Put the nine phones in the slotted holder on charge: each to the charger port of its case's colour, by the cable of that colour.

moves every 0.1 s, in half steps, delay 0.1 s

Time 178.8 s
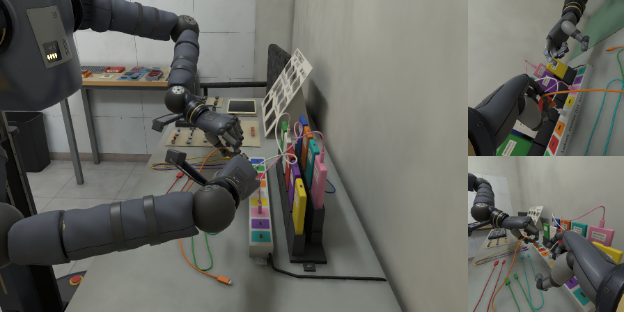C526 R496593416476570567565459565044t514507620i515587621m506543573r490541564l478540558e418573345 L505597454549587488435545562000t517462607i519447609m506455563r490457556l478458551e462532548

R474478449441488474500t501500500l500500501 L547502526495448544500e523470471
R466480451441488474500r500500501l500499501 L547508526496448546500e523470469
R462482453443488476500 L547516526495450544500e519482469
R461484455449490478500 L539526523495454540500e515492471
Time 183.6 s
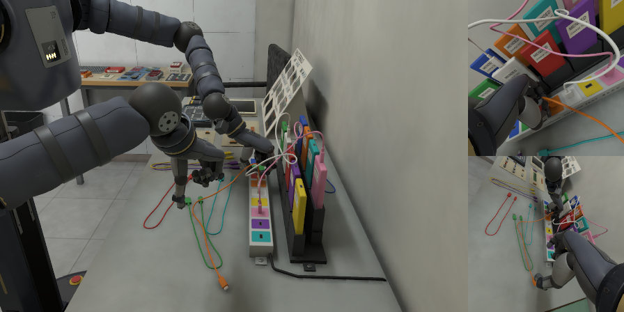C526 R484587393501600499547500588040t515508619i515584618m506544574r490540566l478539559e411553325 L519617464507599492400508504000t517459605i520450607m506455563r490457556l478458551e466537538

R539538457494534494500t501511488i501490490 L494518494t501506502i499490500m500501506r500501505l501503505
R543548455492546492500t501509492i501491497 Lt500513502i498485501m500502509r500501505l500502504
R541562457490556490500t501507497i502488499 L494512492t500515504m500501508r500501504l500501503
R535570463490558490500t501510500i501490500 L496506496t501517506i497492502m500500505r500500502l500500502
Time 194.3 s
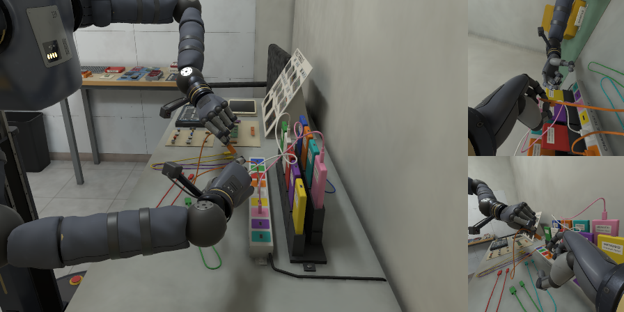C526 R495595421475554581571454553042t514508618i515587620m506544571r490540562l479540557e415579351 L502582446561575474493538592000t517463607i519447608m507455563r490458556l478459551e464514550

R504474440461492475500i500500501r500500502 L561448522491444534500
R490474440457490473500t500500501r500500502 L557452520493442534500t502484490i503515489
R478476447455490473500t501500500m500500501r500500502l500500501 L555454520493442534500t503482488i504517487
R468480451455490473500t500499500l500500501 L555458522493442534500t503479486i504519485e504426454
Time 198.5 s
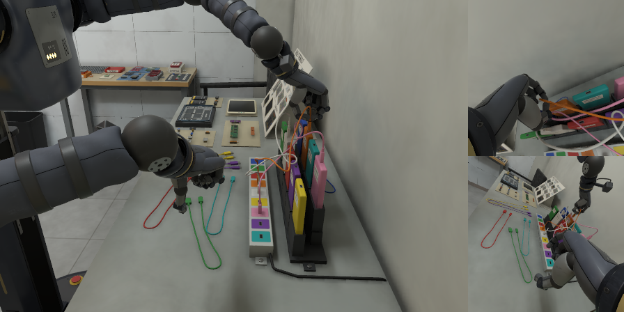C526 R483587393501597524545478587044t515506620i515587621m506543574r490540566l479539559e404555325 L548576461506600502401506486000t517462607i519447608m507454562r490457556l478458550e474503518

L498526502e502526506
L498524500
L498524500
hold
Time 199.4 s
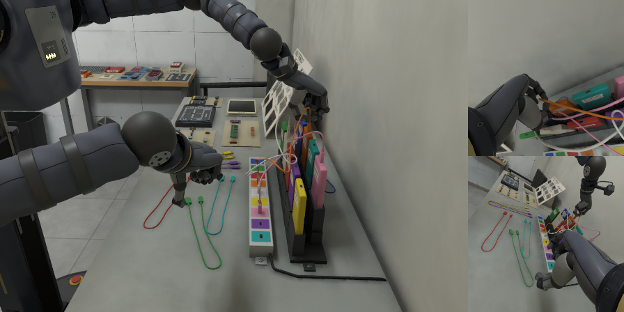C526 R481586400501597524545478587031t515514613i516577611m506543574r490540566l479539559e406558327 L548577461506600502401506486000t517462606i519447608m507455564r490458557l478458551e474505519

R478492617t501507496i501492499 L498510500t500511502i498487501m499501508r500501505l501502507
R474492625500498500500t501511499 L500500500t500513504i498488502
R474496625500488496500i501495500 L498488502i499496501m500500502r500500502
R474500621500476492500t500501500i500498499 L498474506t500502500i500501500m500500502r500500502l500500501
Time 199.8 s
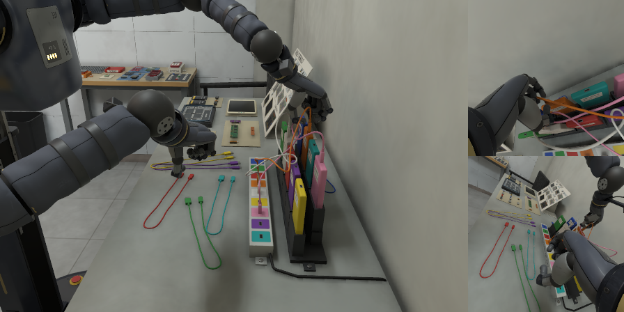C526 R476585425501597524543478587015t517526607i517568608m506543574r490540566l479539559e417568338 L548578461505600502401506486014t517473607i517433608m506456573r490459562l479461559e474505519

R476508609500460486500t500501498i501492497m500500498r500500499l500500499 L494462508t500498499r500500502
R479516595499448482500t500499500i500498500m500501500r500500501l501500500 L490454512r500500502
R481524583501440480500t500502500i500500501m500500501 L485446517
R483526577501438480500t501506498i501495498m500500499r500500499l500500499 L473446521r500501501
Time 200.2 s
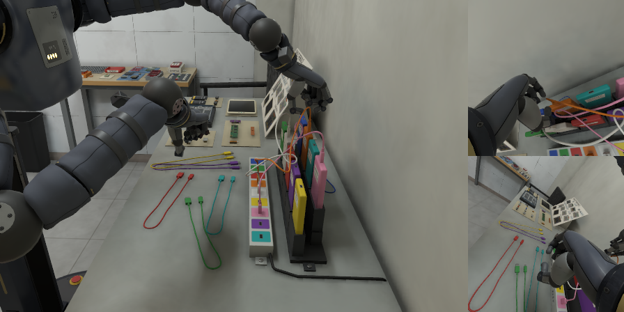C526 R472587447504597524512476596011t517528606i518563607m506544573r490540566l479539559e429573352 L546570464505600502401506486012t517472606i517434608m506457574r490459565l478461559e473500523

R484528571499438480500t500501500i500501500m500500501r499500500l500500501 L445464528500502498500r500501501e478460553
R484528567499438480500l500500501 L417484537500504496500e470464569
R484528567499436480500i499503502m500500501r500500501l500500501 L393494546500506492500e463472583
R486528566501436480500 L380496552500508490500e455480592
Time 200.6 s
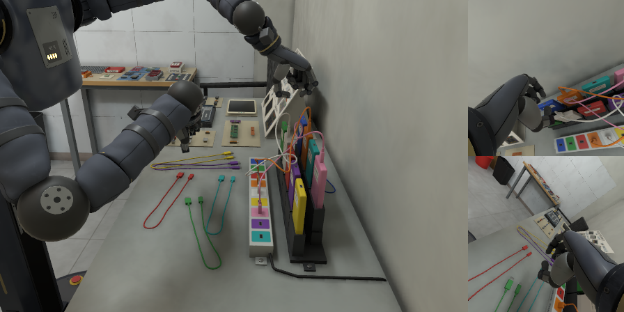C526 R468594462506596526464478591009t517530606i518564607m506543575r490540566l479539560e439573366 L533563470508600502401508488012t517472606i517434608m506457574r490460566l478461559e467492537

R486530566501438480500 L374500556500508488500e449490594
R484534567499438478500 L378506562500508488500e445502592
R486538566499438478500 L396526575500510488500e437522598
R488544564499440480500 L419548591500510488500
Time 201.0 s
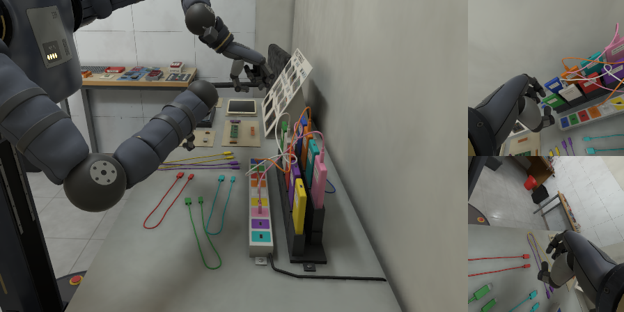C526 R465600477508595529424487564010t517529606i517564608m506543574r490540566l479539560e448571384 L508563482518598501402518494012t517472606i517434608m506457574r490460566l478461559e455493557

R488552554499448484500 L447570600500510488500e415582607
R489554542500456486500 L471578601500510490500e403598597
R495550526502468488500 L485576593502508492500e401590581
R496540514502478492500e505494528 L489564578502504492500e414564555
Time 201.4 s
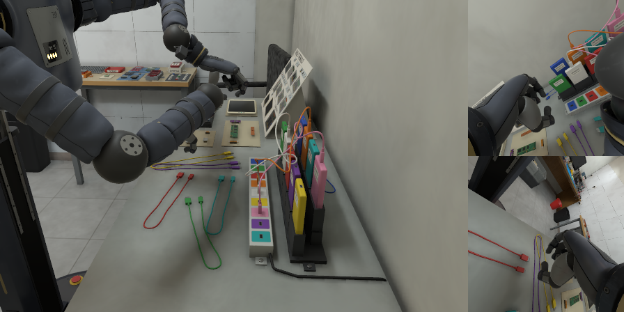C526 R463611488508595532405497532010t517529606i517564608m506543574r490540566l479539560e451569398 L499578503526597499403526501012t517472606i517434608m506457574r490460566l478461559e436511578

R498526504500488496500e508490512 L492546556500502494500
R500516502500494498500e510488506 L495530536500502498500
L499516518
R500502500
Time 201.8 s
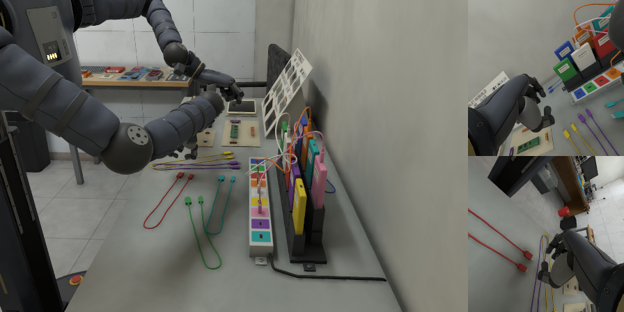C526 R463617489508594533403500524010t517529606i517564608m506543574r490540566l479539560e452567400 L497587514529596499404529503012t517472606i517434608m506457574r490460566l478461559e426515583

hold
hold
hold
R496514500500498500500e504496498
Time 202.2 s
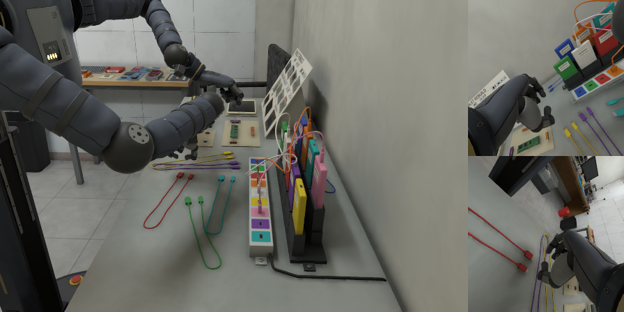C526 R463617489508594533403500525010t517529606i517564608m506543574r490540566l479539560e452567400 L497587514529596499404529503012t517472606i517434608m506457574r490460566l478461559e426515583

R492530502e506492498
R492544502500498498500e504494500
R492548502502498498500e500498504
R494544500e496502504
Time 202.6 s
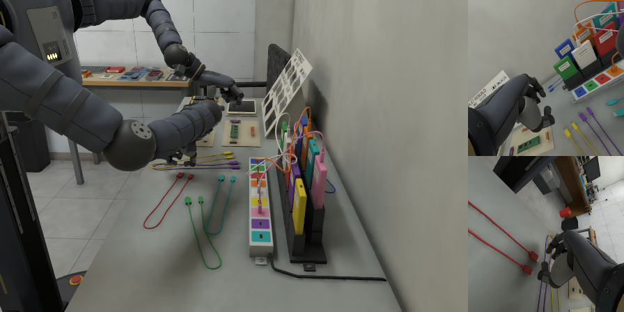C526 R461625490508594533403500523010t517529606i517564608m506543574r490540566l479539560e453566400 L497587514529596499404529503012t517472606i517434608m506457574r490460566l478461559e426515583

R498532500
R496518500
R492508500
R490502502
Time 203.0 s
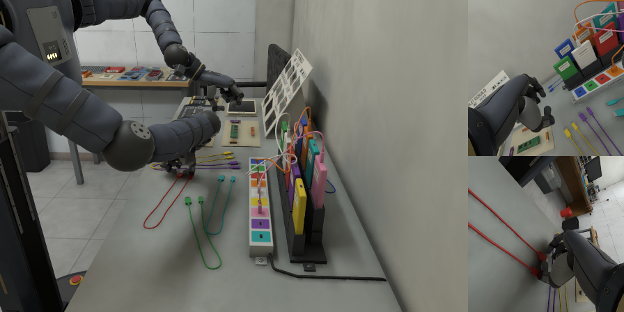C526 R460630490508594533403500523010t517529606i517564608m506543574r490540566l479539560e452567401 L497587514529596499404529503012t517472606i517434608m506457574r490460566l478461559e426515582

R490502502
R494506500
R496508500
R498506500
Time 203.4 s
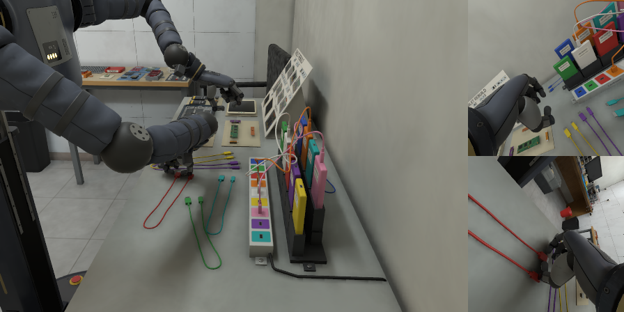C526 R459630490508594534403500523010t517529606i518564608m506543574r490540566l479539560e451568401 L497587514529596499404529503012t517472606i517434608m506457574r490460566l478461559e427515582

R500506498t501500500
Ri500501500
hold
Rt501504500i501496500 Lt500502500i500498500
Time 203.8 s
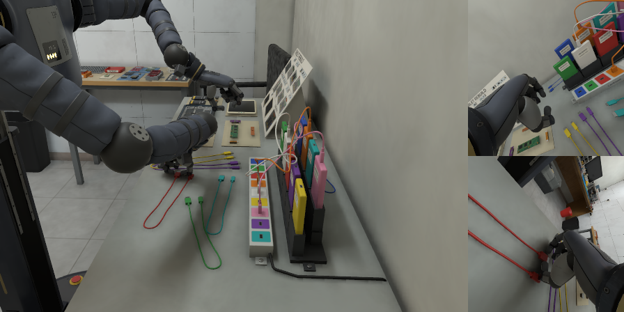C526 R459630490508594534403500523009t517529606i518564607m506543574r490540566l479539560e451568401 L497587514529596499404529503012t517472606i517434608m506457574r490460566l478461559e427515582

Rt501505500
Ri500496500
Ri500496500
Rt501501499i500497499l500500499
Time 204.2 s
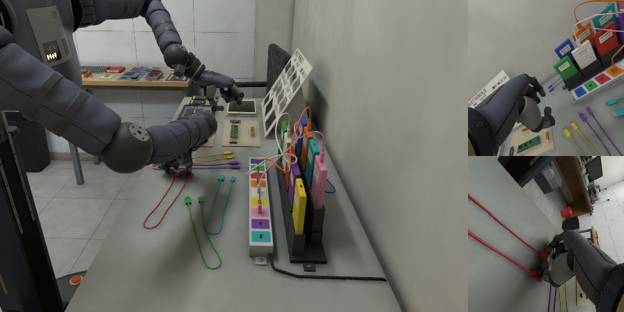C526 R459630490508594534403501523004t517533606i518561607m506543574r490540566l479539560e451568401 L497587514529596499404529503014t517474606i517432608m506457574r490460566l478461559e427515582

Rt502508495i502491495m500500497r500500497l500500498
Rt502515492i503485492l501500497
Rt502516492i503484491m500500497r500500497
R500502498t502517491i503483490m500500497r500500497l501501497
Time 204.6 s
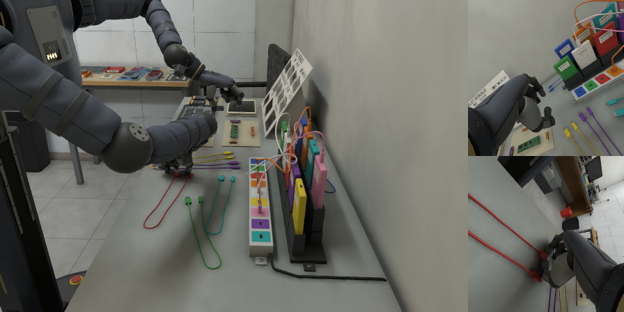C526 R459630490508594534403500523003t518533605i519560607m506543571r490540563l479539557e451568401 L497587514529596499404529503014t517474606i517432608m506457574r490460566l478461559e426515582

R500498498m500500497r500500497
R500490498m500500497r500500497l500500498 L500500498
R502478498t501515492i502484491m500500497r500500497l500500498 L498498490502502498500
R500468500t501511495i501488494m500500497l500500498 L493494478502506496500
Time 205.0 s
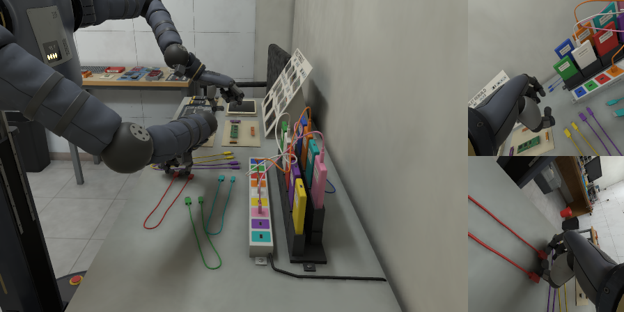C526 R459628490508594533403500523003t518533606i519560608m506543567r490540560l479540554e452567400 L497587514530595499405530504014t517474606i517432608m506457574r490460566l478461559e427516582

R500456500500506504500t500507497i500491496m500500497r500501497l500501498 L493492466504512496500
R502448500502514510500m500500497l500501498 L497492460508516494500
R506444496505524520500i502491495m500501498 L503492456510520494500
R508446492505534530500r499501499l500501499 L504492454510524492500
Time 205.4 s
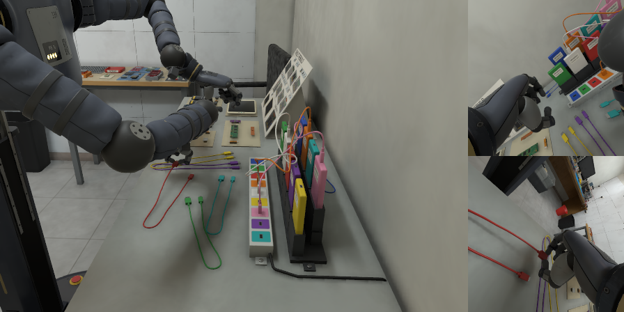C526 R459618490504594534406493532003t518533606i518560608m506544564r490541557l478541552e453566396 L496585506534594500407533516014t517474606i517432608m506457574r490460566l478461559e432516580

R514450488505544538500 L502490454510524492500
R519454481507548540500t501508496i502490494m500501499r499502499e486512448 L501492456510524492500
R525462475509550542500e482516443 L499492458510526492500
R529468471509552542500 L497492460510526492500e522492485
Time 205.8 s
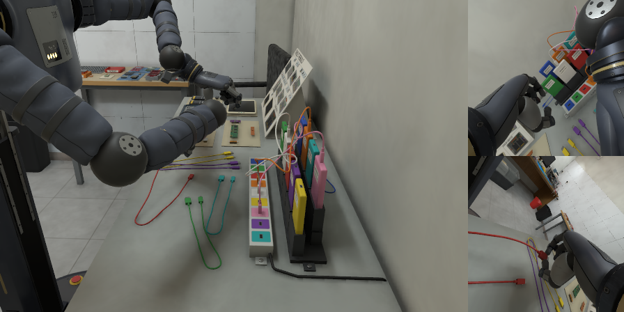C526 R462608486490591540428466560004t518533606i519560608m506545563r490543556l478542551e450568386 L497583497539592500414537535014t517474606i517432608m506457574r490460566l478461559e437516577

R531478469507552542500t501510495i502489493 L495492460510524492500
R531486467507550542500t500508496i501490494 L495492460510524490500
R531492465507550542500 L493496460512526490500
R531494465507550542500t500507497i502491495 L493494460512526492500
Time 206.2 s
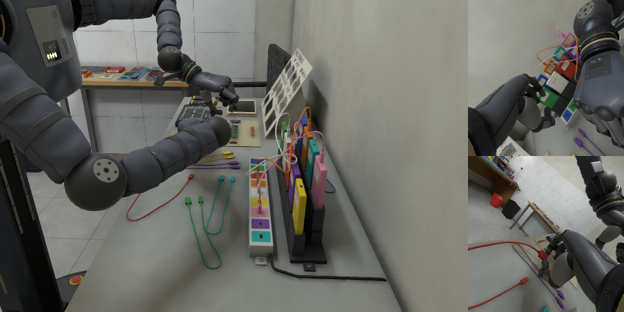C526 R469604480480584550468446578004t518533606i518560608m506545562r490543556l478542551e443573375 L496582488546589500425539553014t517474606i517432608m506457574r490460566l478461559e441515574

R531496465507552542500 L491492458510524492500e514508492
R531498465507552542500 L489494458510524492500
R533498463507550540500 L485496458510524492500
R533496463507550540500e459510455 L485498458510524492500
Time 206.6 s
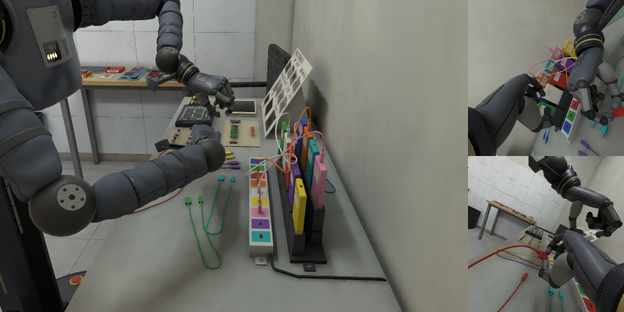C526 R476603473477574563516439578004t517533606i519560608m506545562r490543556l478542551e433578365 L494580479551586498438539568014t517474606i517432608m506457574r490460566l478461559e445516571

R533496461509552542500e460504453 L483500457510524492500
R535496459509550540500 L481502455510522492500
R535496459507544536500 L475506455508522492500
R533496463505536530500 L471510459508520494500
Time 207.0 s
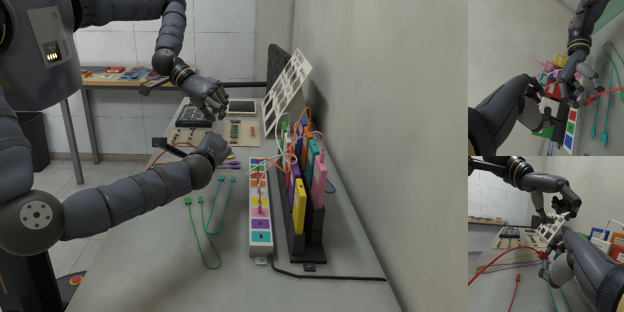C526 R483601464481564575559446560004t517533606i519560608m506545562r490543556l478542551e426577356 L490581470556583495453537580014t517474606i517432608m506457574r490460566l478461559e451517566

R527496471503526522500 L471514467506516496500
R519496479502518514500 L473514475504512496500e519508477
R510498490502510506500 L481512483504508496500
L490508486502506498500
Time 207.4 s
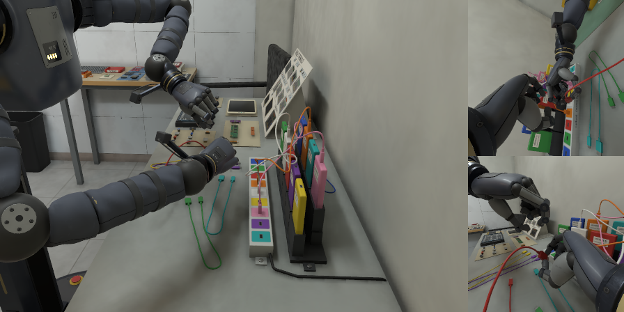C526 R488601460485560579573453550004t517533606i519560608m506545562r490543556l478542551e424576352 L485584464558581493462535586014t517474606i517432608m506457574r490460566l478461559e455518562

R500500500500500500500 L496506492
L500502498
hold
hold
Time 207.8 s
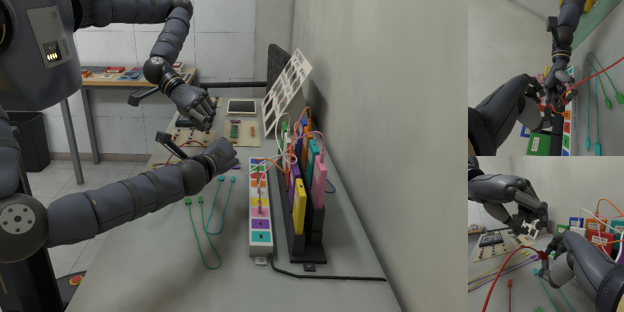C526 R488601460485560579573453550004t517533606i519560608m506545562r490543556l478542551e424576352 L484584463558581492463535586014t517474606i517432608m506457574r490460566l478461559e455519561

hold
hold
hold
hold
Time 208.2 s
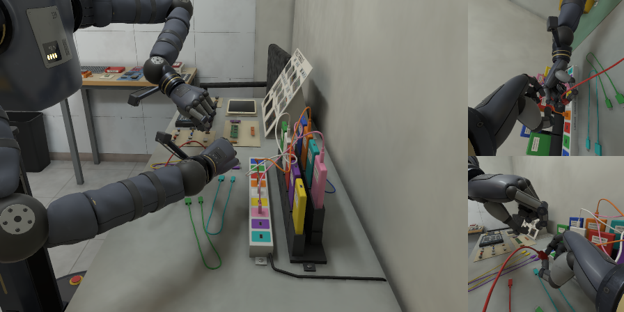C526 R488601460485560579573453550004t517533606i519560608m506545562r490543556l478542551e424576352 L484584463558581492463535586014t517474606i517432608m506457574r490460566l478461559e455519561

hold
hold
hold
L502514494502496496500t500498500i500503500
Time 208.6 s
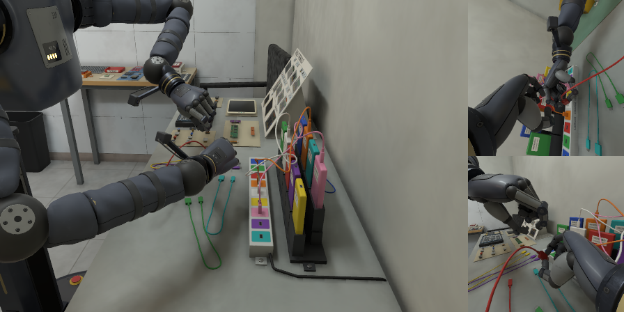C526 R488601460485560579573453550004t517533606i519560608m506545562r490543556l478542551e424576352 L484584463558581492463535586014t517474606i517432608m506457574r490460566l478461559e455519561

L502530488504492492500t500495500i500505500
L501542484504492492500
L503546484502492494500i500504500
L504538486502494496500i500502500e513538470
